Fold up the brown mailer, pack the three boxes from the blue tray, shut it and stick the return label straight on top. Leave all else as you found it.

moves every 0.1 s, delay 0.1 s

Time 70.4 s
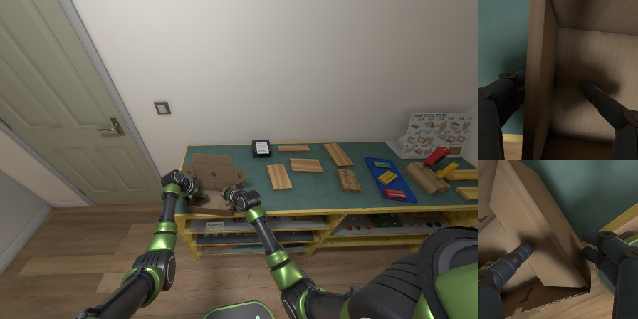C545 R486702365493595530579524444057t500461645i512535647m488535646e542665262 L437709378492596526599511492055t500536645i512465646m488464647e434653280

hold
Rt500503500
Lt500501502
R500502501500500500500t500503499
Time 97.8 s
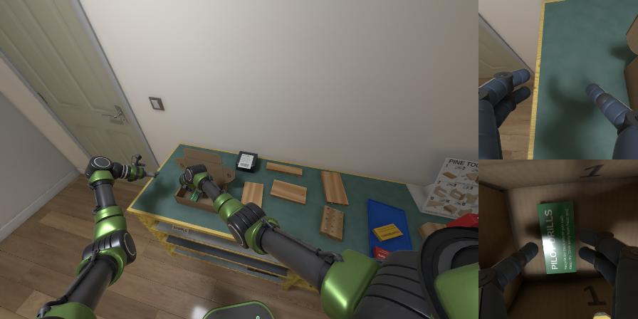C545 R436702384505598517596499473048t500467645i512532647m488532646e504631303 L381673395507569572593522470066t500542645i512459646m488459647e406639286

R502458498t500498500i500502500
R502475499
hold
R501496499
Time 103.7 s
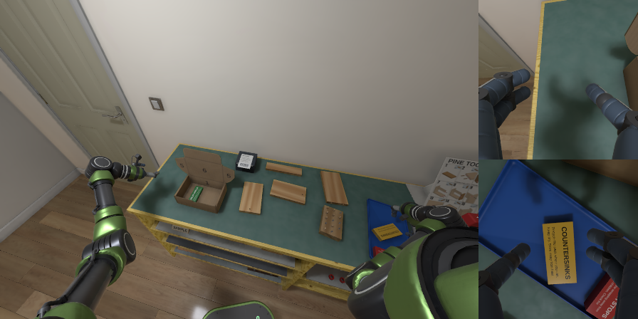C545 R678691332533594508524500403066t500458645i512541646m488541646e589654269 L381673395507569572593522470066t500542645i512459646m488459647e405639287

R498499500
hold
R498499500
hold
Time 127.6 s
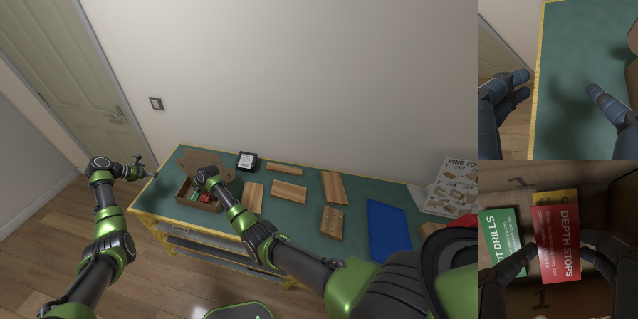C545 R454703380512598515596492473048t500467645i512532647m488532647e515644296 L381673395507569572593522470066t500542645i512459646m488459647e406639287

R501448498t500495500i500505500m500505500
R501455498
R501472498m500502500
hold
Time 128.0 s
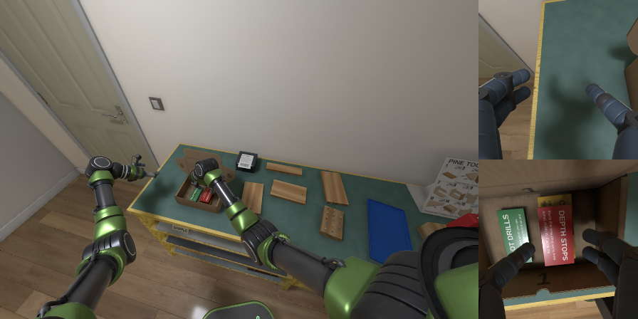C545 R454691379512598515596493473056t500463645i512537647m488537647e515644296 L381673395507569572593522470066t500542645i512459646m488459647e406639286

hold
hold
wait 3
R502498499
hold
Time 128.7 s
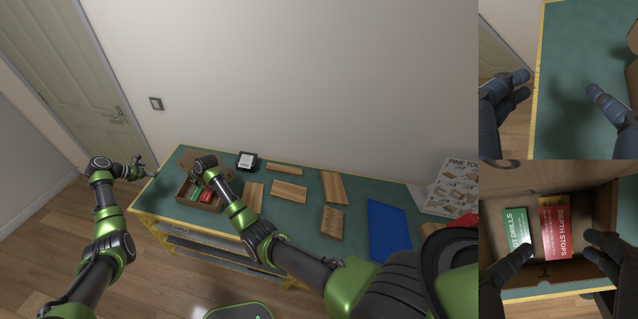C545 R454688379512598515596492473058t500462645i512537647m488537647e514643296 L381673395507569572593522470066t500542645i512459646m488459647e406639287

hold
hold
R519494498507489494500t500496500i500504500m500504500 L521497490503509510500
R536490496513478489500 L541496481506519519500
R550487490518469485500 L559495472508527527500
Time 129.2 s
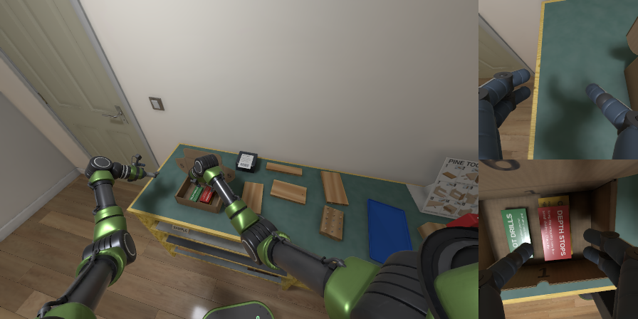C545 R455687379513598516596492475059t500461645i512538647m488538647e515644296 L382673395507569572592523469066t500542645i512459646m488459647e407640286

R554487484519466484500 L566494468508529529500
R553488479519465484500 L565495467507529528500
R551489477518464484500 L559496470506526525500
R549489479518463484500 L541497479504518518500
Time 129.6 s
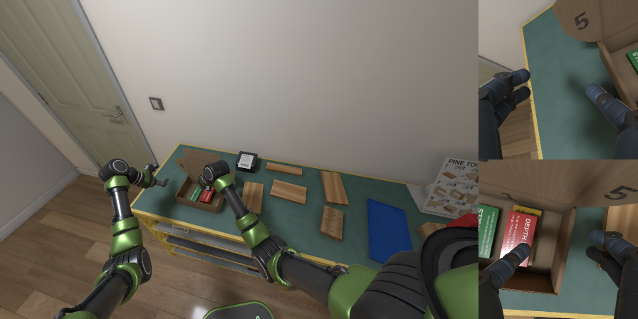C545 R470683376518589541597477507065t500458645i512541647m488541647e524654285 L401671386509565576568552448066t500542645i512459647m488459647e419651277

R549489483517463484500 L523498488503510510500
R550488492517462484500 L509499495
R552488502516462484500
R556488517516462485500
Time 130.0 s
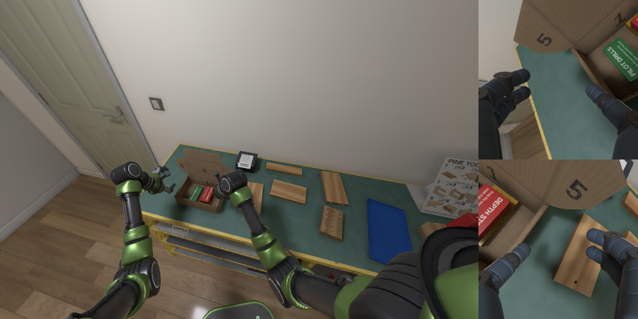C545 R486680372510576564582457538065t500458645i512541647m488541647e535661273 L411671381511563577550563441066t500542645i512459646m488459647e424655273

R556489526515464486500
R542492523511474490500
R524495514506485494500
R509498505
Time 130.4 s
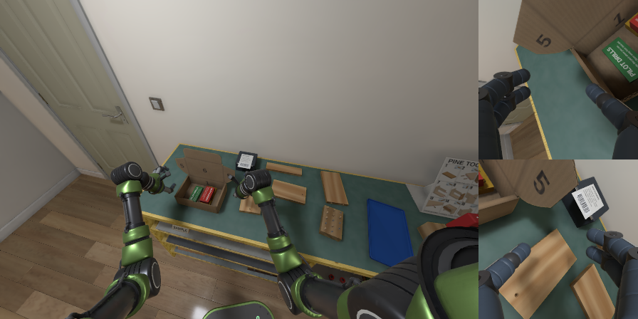C545 R502676378493565576555439557065t500458645i512541647m488541647e541663270 L411671381511563577550563441066t500542645i512459647m488459647e424655273

hold
hold
hold
hold
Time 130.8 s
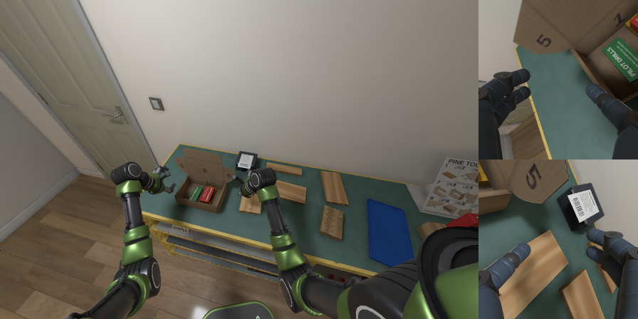C545 R505676380491563577551437558065t500458645i512541647m488541647e542663271 L411671381511563577550563441066t500542645i512459646m488459647e425655273

hold
R500500500 L502499499
L502499499
hold
hold
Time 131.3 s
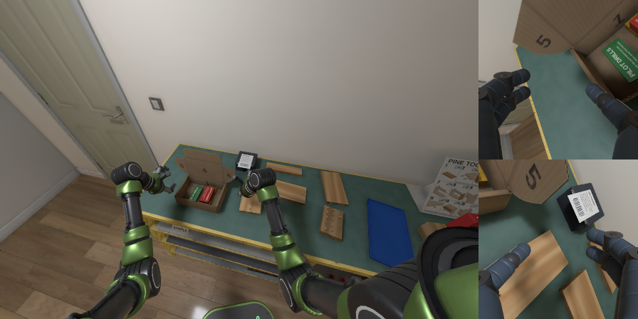C545 R504676380491563577551437558065t500458645i512541647m488541647e542663271 L411671381511563577550563441066t500542645i512459646m488459647e425655273

hold
B500503498
B501513491
L500499499 B501526481
B502539472
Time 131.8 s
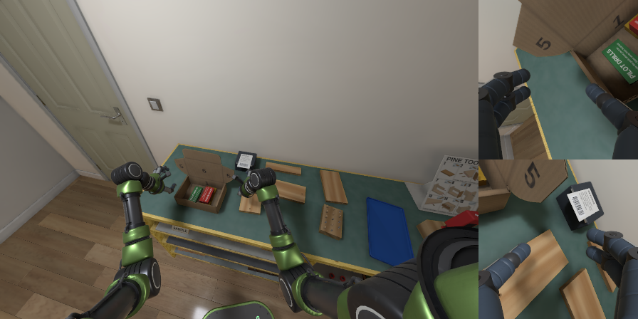C545 R503676380491563577551437558065t500458645i512541647m488541647e541662271 L410670381511563577550564441066t500542645i512459647m488459647e423655272

B503549465
B504557461
B505560458
B505559458
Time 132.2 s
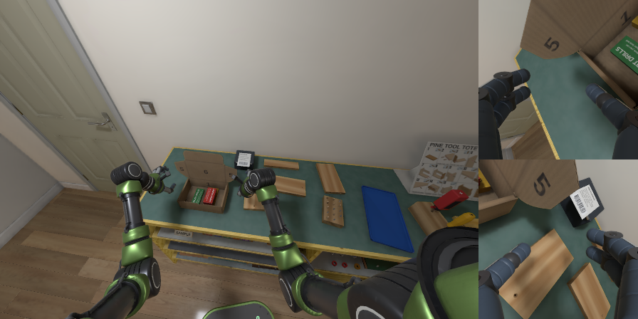C545 R504676380491563577551436558065t500458645i512541647m488541647e544662272 L411671381511563577550563441066t500542645i512459647m488459647e427655272

B504554460
B503547466
B503537474
B502524483
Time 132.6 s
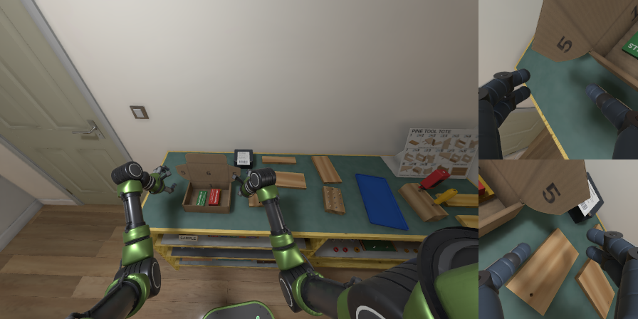C545 R505676380491563577551436558065t500458645i512541647m488541647e545663272 L412671381512563577550563441066t500542645i512459646m488459647e427655272

B500510492
hold
R504499499
hold
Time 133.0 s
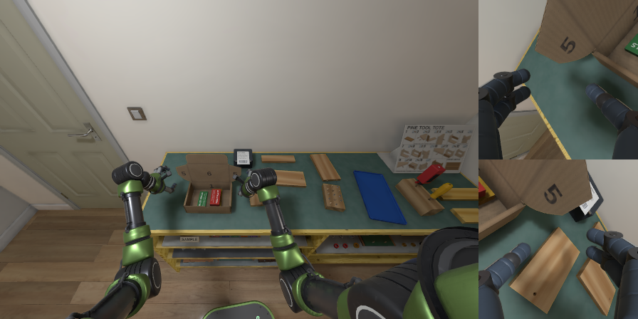C545 R505676380491563577551437558065t500458645i512541647m488541647e543663271 L412671381511563577550563441066t500542645i512459647m488459647e425655273

L498500499
hold
hold
hold
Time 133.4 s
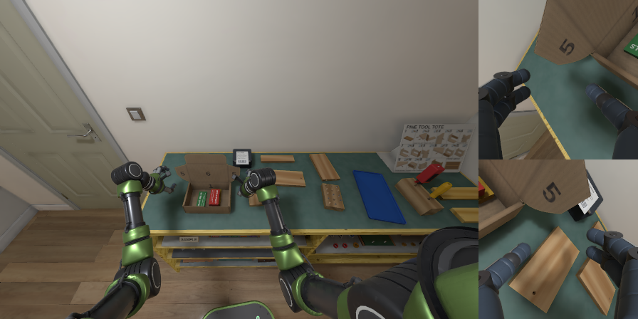C545 R504676380491563577551437558065t500458645i512541647m488541647e542662271 L411671381511563577550563441066t500542645i512459646m488459647e425655273

hold
hold
hold
hold
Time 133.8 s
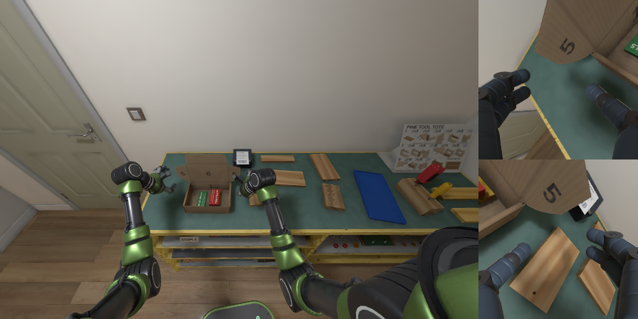C545 R504676380491563577551437558065t500458645i512541647m488541647e542662271 L411671381511563577550563441066t500542645i512459646m488459647e424655273

hold
R494487514 L505494516
R488479528501500500500 L510492531501500500500
R484489537 L513504538
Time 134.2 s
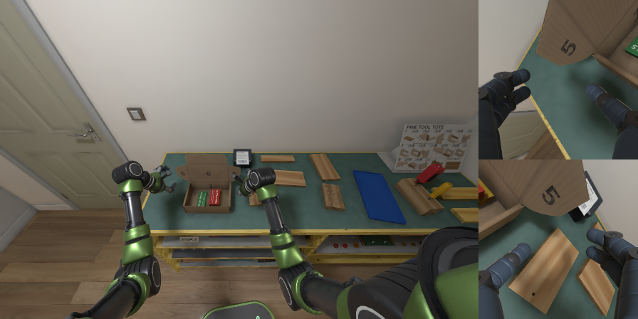C545 R503674382491563577551436558065t500458645i512541647m488541647e542662272 L412670383511563577550563441066t500542645i512459647m488459647e425654274

R484508535501500501500 L512521534
R489515523 L508523521
L504514510
R499503502
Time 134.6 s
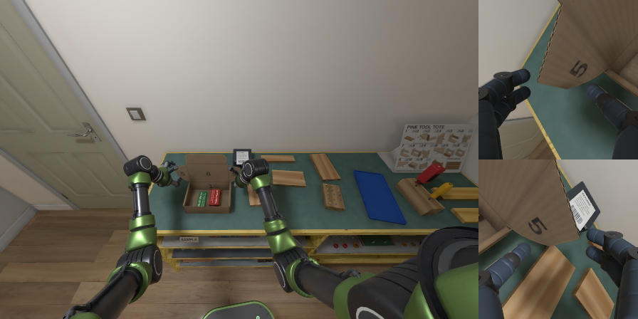C545 R499675392491563577551436558065t500458645i512541647m488541647e538659280 L415675393512563577550563441066t500542645i512459646m488459647e425650279

L501500498
hold
hold
hold
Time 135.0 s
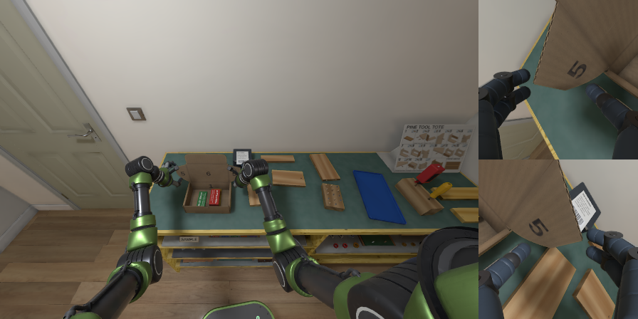C545 R498676393490562578551436557065t500458645i512541647m488541647e538659282 L415676394511562577550564441066t500542645i512459647m488459647e425650281

hold
L500499500
hold
hold
hold
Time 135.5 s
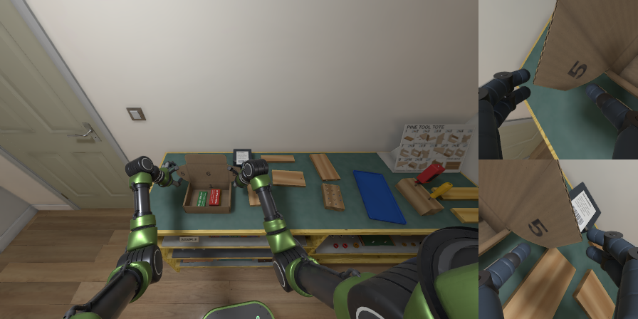C545 R499676393490562578551436557065t500458645i512541647m488541647e538659282 L415676394511562577550564441066t500542645i512459647m488459647e425650280

R493496501494505509500t500504500i500496500m500496500 L507496501494495491500t500496500i500504500m500504500
R485492503488511518500t500505500i500495500m500495500 L515492502488490482500t500495500i500505500m500505500
R474486505483519528500t500505500i500495500m500495500 L527486504482482473500t500495500i500505500
R468482505480525533500t500505500i500495500m500495500 L534482504479475467500t500495500i500505500m500505500
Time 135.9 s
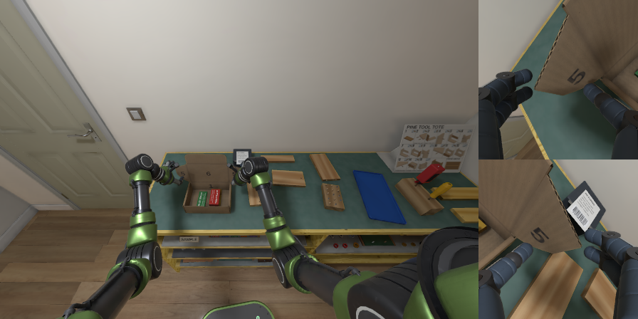C545 R496675393489566574562447558059t500462645i512538647m488538647e538658284 L418675395514566574560553441059t500538645i512463647m488463647e424649283

R472481501479532536500t500505500i500495500m500495500 L530481500478467465500t500495500i500505500m500505500
R481482495479538535500t500505500i500495500m500495500 L521482495478461465500t500495500i500505500m500505500
R491486490480542532500t500505500i500495500m500495500 L511485490480458468500t500495500i500505500m500505500
R496489487483544529500t500505500i500495500m500499500 L505488487482457471500t500495500i500505500m500501500
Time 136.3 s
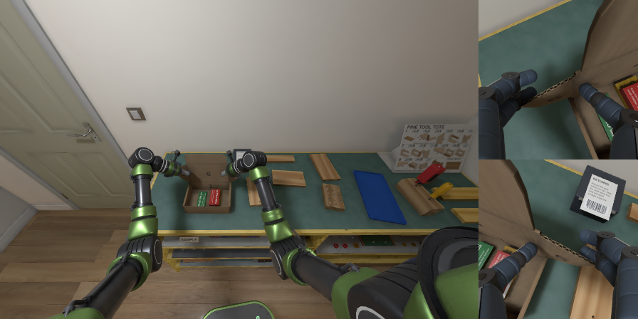C545 R488670393486577562592487537048t500467645i512532647m488533647e536655288 L426670394516577562591513461049t500533645i512468647m488467647e424646286

R497492487485544526500t500505500i500495500m500499500 L504491487485456474500t500495500i500505500
R496493488487545525500t500505500i500495500 L504494487487455476500t500495500i500505500
R495495489489544524500t500505500i500495500 L506495489488456477500t500495500i500505500
R494496490491542522500t500505500i500495500 L507497490490458478500t500495500i500505500
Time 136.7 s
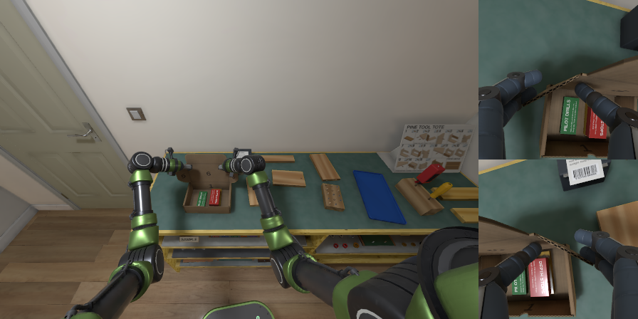C545 R486667390491584554598518488040t500472645i512527647m488533647e536657284 L427667391510583554598482509041t500528645i512474647m488467647e426650281

R491497492493534518500t500504500i500495500 L510497492492466482500t500495500i500505500
R488498494494524513500t500504500i500495500 L512498493494476487500t500495500i500505500
R487499496497514508500t500504501i500495500 L513499495496486493500t500495500i500505500
R488499497t500504501i500495500 L513499497t500496500i500505500
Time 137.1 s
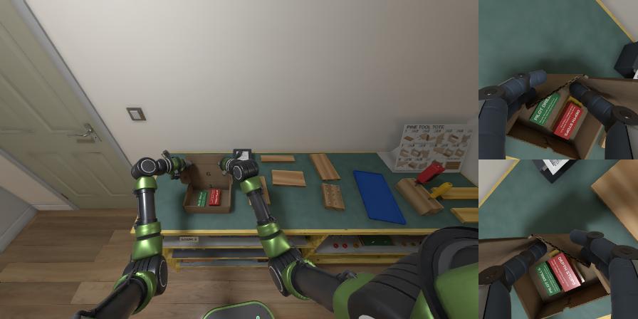C545 R484667388494587549582532454032t500479645i512521647m488534647e535659280 L430667389508587549584467544032t500521645i512479647m488466647e429654275

R491499497t500504500i500495500m500499499 L510499498t500496500i500505500m500501499
R494499498t500506500i500495500 L507499498t500496500i500505500
Rt500506500i500495500m500499500 Lt500496500i500505500m500501499
Rt500505500i500495500m500499500 L503499499t500496500i500502500m500501500
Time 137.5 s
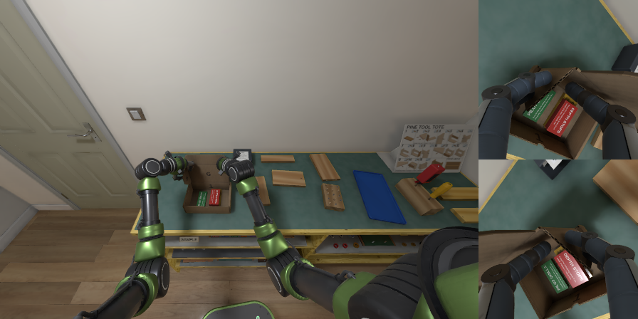C545 R481667387494587549580534450025t500484646i512516647m488536647e533659280 L432667388507587549581467547025t500516645i512484647m488464647e431655274

Rt500506500i500499500 Lt500496500i500500499
Rt500506500i500500499m500499500 Lt500496500i500500499
Rt500506500 Lt500496500m500501499
Rt500501499i500497499 Lt500496500i500501500m500501500
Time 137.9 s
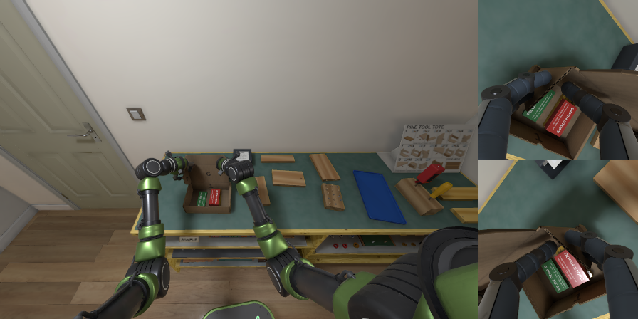C545 R481667387494587549580534450018t500491646i512516647m488537647e533658280 L433667388507587549581467548021t500512645i512483647m488464647e431655274

Rt500504497i500493498m500495499 Lt500496500i500501500
Rt500508495i500489496m500491498 Lt500496500m500501500
Rt500510495i500488496m500489498 Lt500498499i500504499m500504500
Ri500489496 Lt500494497i500508498m500508499
Rt500505498i500490496m500493499 Lt500490494i500511496m500511498
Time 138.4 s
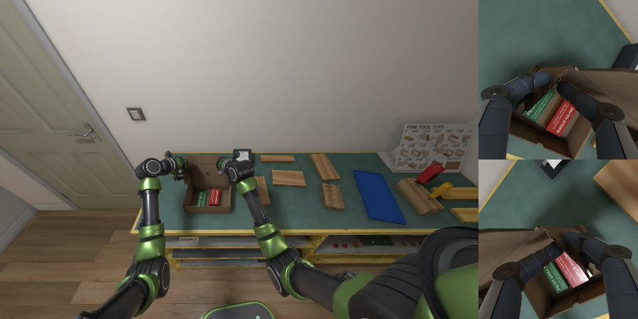C545 R481667387494587549580534450006t500499642i512512646m488532646e533659280 L433667388507587549581467547017t500507645i512483647m488463647e431655274

Lt500492495
Ri500490496 Lt500493497i500510496m500509498
Lt500496499m500507499
Rt500505498i500489496 Li500509497
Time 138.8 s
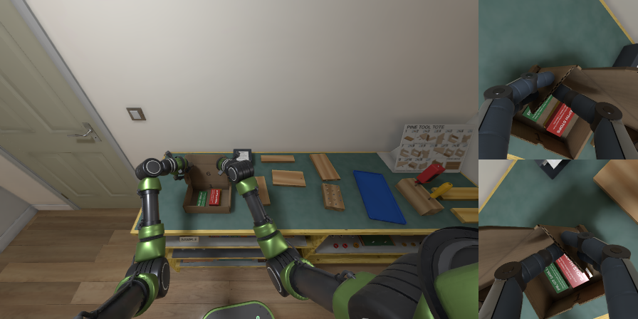C545 R481667387494587549580534450003t500500641i512511646m488529646e533659280 L433667388507587548581467548004t500500641i512487646m488470646e431655273

Lt500496498i500510497
Lt500495498
Rm500494499 Lm500506499
R498499498i500489496 L502499498501500500500
R495499496502500500500 L504500496503500500500t500494497i500510496
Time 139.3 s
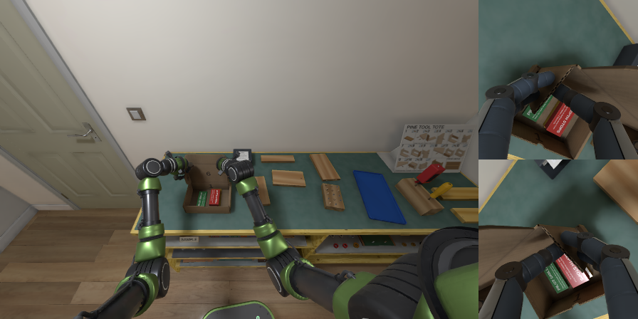C545 R481667387494587549580534450003t500500642i512511646m488529646e533659279 L433667388507587548581467548003t500499642i512488646m488471646e431655273

R492501492506500500500t500506497 L506501492507500499500i500511496m500507499
R492505483515500500500i500488495 L506505484515500499500
R495509474523498501500i500487495m500498500 L504509475523501500500m500505499
R496515466529495502500i500486494 L503515467529502500500i500512495m500503499
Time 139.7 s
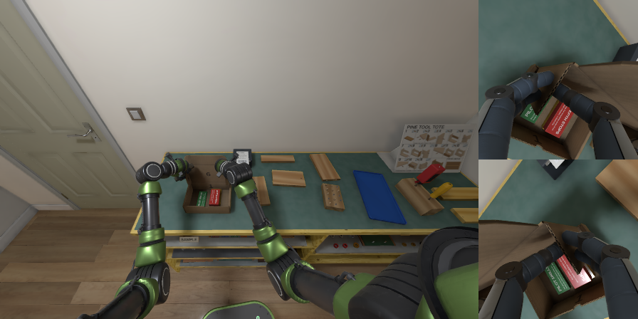C545 R479667386494584554580536452002t500500642i512512647m488526645e534660276 L434667386508584554581463545002t500499642i512487647m488473646e432657269

R498518464530492502500t500505498i500487496m500498500 L502519465531504501500i500513495
R498519469527491502500 L502520470527504501500
R499519475523491502500i500486495 L501520477523504501500m500501500
R499518480520491502500 L502519481520503501500
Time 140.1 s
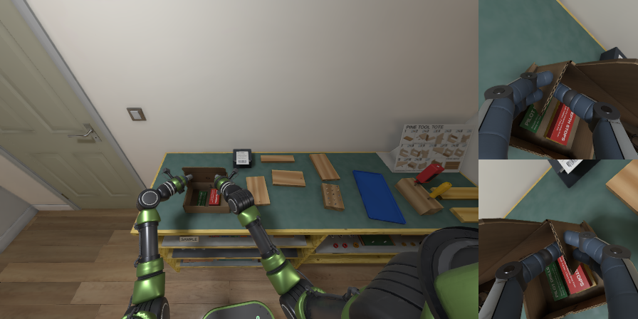C545 R478671377489563577582549471002t500499643i512514647m488524645e543665258 L434672378509563577583452529002t500499642i512486647m488475645e435664249

R500518483517492502500 L501518484517503501500i500513495
R501517485515493501500 L501517487515503502500i500512496m500503500
R501517488513494501500t500507496 L501516489513503502500t500495498
R502516490512494500500 L501515491512503502500i500513495m500503499
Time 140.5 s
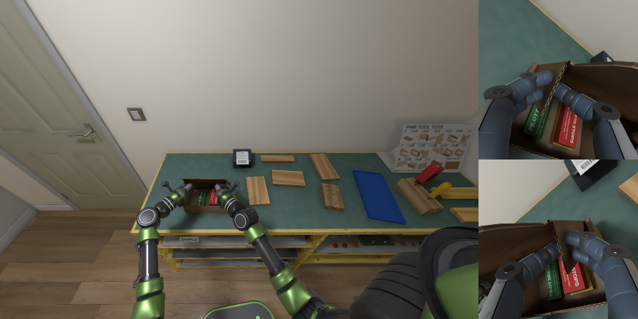C545 R478676372481546586583555489003t500499643i512514647m488523645e549666249 L434676373511547588584449517002t500499642i512486646m488475645e438666239

R502516491512494500500 L501515491512503501500t500494497i500514495
R501516491513493500500 L501516491513503502500m500501499
R501519490516494499500 L501519490516503502500
R501522490519495498500 L501523490518503503500
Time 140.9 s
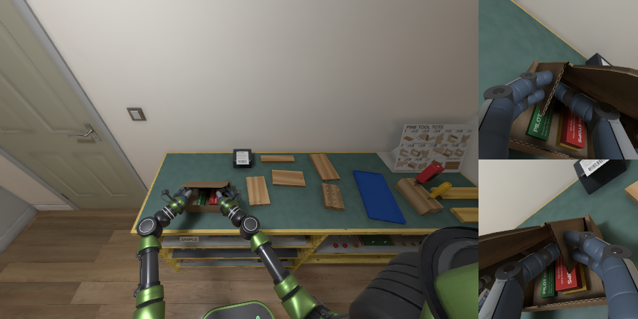C545 R478681369475535590583555502003t500498643i512514647m488523645e551666245 L434681370512535593585449508001t500499642i512486647m488477645e439666235

R502521491519496498500 L500522490518502503500i500513496m500501500
R502514494
L501508496
L502503498503500501500i500514495
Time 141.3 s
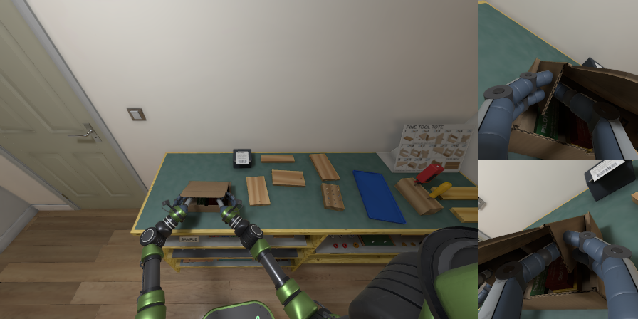C545 R479687366472518594584551515003t500498643i512514647m488523645e552666243 L433686368513518597587451497001t500499642i512486647m488477645e439666235

hold
L502501499i500513495
L502501499500501500500
hold
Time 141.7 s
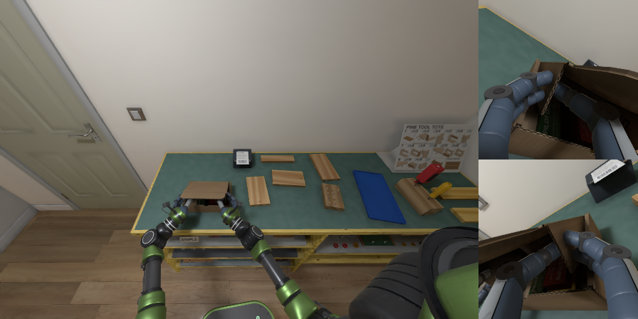C545 R479687365472516594584551517003t500498643i512514647m488523645e552666243 L433687367513515598587452496001t500499642i512486647m488477645e439666234

hold
Rt500506497i500488497 L502500498t500495497i500511496
R500499498t500503499i500495499 L502500497t500498499i500505499
R500498496501500499500t500499500i500501500m500501500 L501499495500501501500t500501500i500499500m500499500
R501498492502500496500t500498500i500502500m500502500 L500499492500502504500t500502500i500498500m500498500
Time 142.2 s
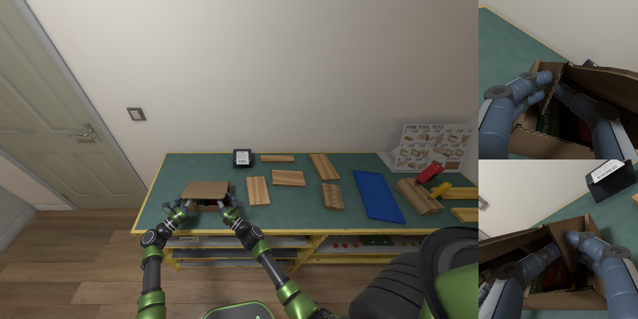C545 R479687365472516594584551517003t500498644i512514647m488523645e552666243 L433687367513515598587451496002t500500643i512485647m488477645e439666234

R503498482503501486500t500497500i500503500m500504500 L495499482502506513500t500503500i500498500m500497500
R507498472505502477500t500496500i500503499m500504500 L490498472503510522500t500504500i500497499m500496500
R515495474503502475500t500481501i500509499m500512501 L490495470505511526500t500519502i500491499m500488501
R523493482500500479500t500474502i500519499m500519501 L493492473506509525500t500526503i500484499m500483501
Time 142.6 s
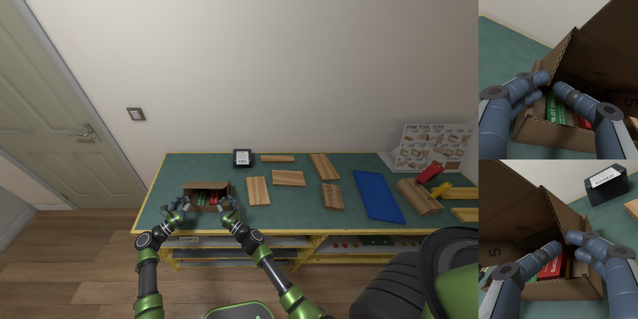C545 R480687359475517595592537517011t500494643i512518647m488528645e554665239 L432687361518516597593465489010t500504643i512481647m488473645e440666232

R529491492496499483500t500469502i500524499m500525501 L496490479507507523500t500524502i500488500m500488501
R539490501490496486500t500468501i500526500m500525501 L499485482509506525500i500494500m500496501
R552487509484494487500t500469500i500525500m500528500 L503478482512505529500m500502500
R554489525477491489500t500473500i500523500m500521500 L506472481515504533500t500503500m500505500
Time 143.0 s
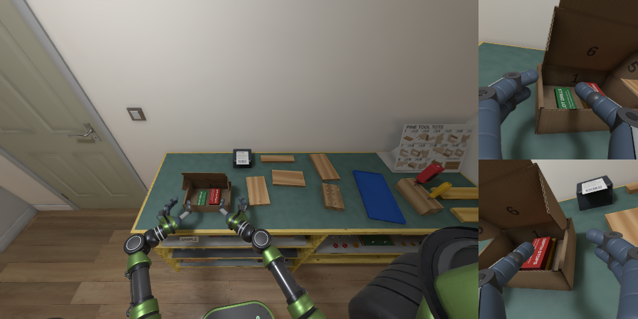C545 R489684357476526594596520519075t500457646i512545647m488555647e558664232 L430683355522513597598493479048t500529645i512469647m488460647e441666229

R545493543474488490500t500482499m500514499 L507468481517504535500m500506500
R530497560472486492500m500505499 L510466481518503536500m500507500
R519500572471484493500m500499500 L513463484519502536500m500506500
R508501576471483496500m500496500 L520459486520499536500
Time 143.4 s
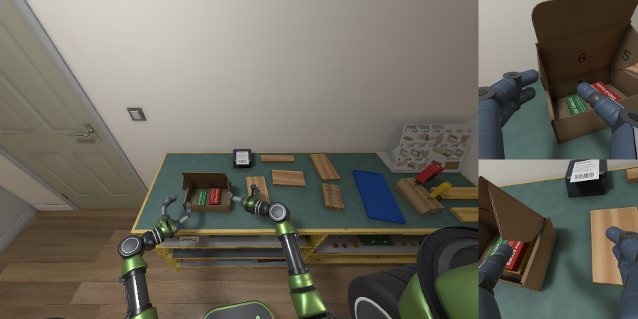C545 R502682371468552579595517527115t500435645i512563647m488573647e550666243 L432673349522503597592534478047t500531645i512469647m488467647e444665224

R498501575471483499500i500501500m500494500 L526454488521496535500
R485502569472485502500m500494500 L529452494521494532500
R472503563474488505500m500495500 L530452502519494529500
R460503551476490508500 L529453514517494526500
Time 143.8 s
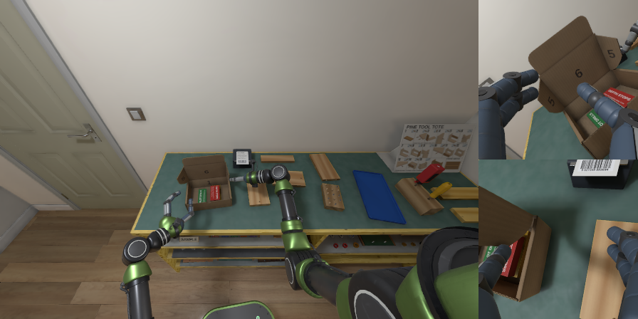C545 R500684394456573552589527538113t500434645i512564647m488566647e547660281 L440659346520490597572569493045t500531645i512469647m488469647e447664213

R447503534479492510500t500501501 L528454530514494524500
R437502515483494512500 L528453542512493523500
R430501499486495512500 L528454549510493522500
R426500489488496513500 L525459544509493519500
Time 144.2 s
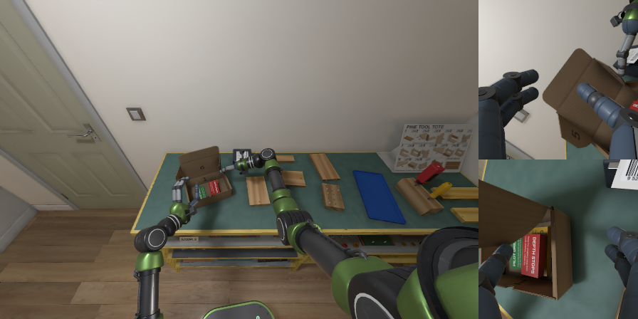C545 R484685404444577530581545538110t500436646i512564647m488564647e542644307 L449644355517480596551586509045t500531645i512469647m488469647e443665216

R425500485489496513500 L517472529
R433500485491497512500 L509485514
R455499489494498508500t500499499
L501498500500500501500
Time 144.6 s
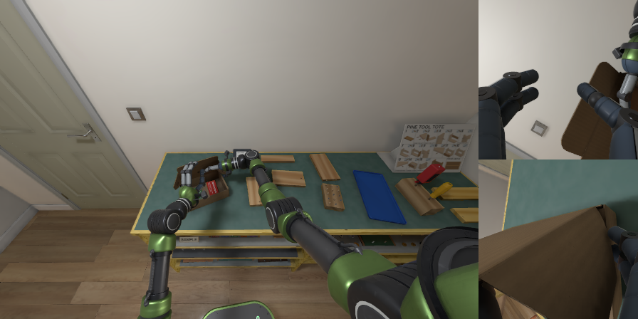C545 R461685400433572519573559535113t500436646i512565647m488567646e533636314 L455636365515476596538591517045t500531645i512469647m488469647e440666228

R491500495m500496501 L500499499
Rm500495501
Rm500495501
Rm500495501
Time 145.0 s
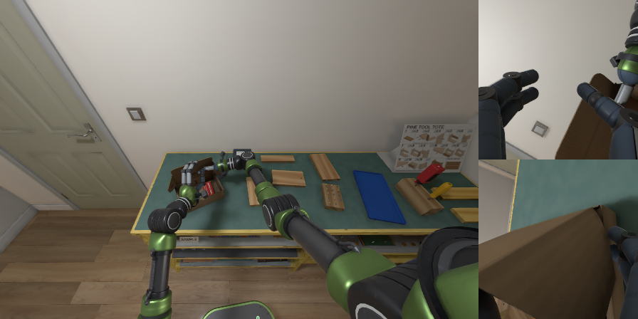C545 R457686399431570517571561534113t500435645i512564647m488566646e530634315 L455635365515476596538591517045t500531645i512469647m488469647e440666229

R501499498t500504500i500497500m500497501 L499500499500499499500
R507495498t500512500i500488500m500499500 L492505499497496491500
R513491497t500512500 L483511500492491481500
R519488496t500512500i500499500 L476514500489488473500
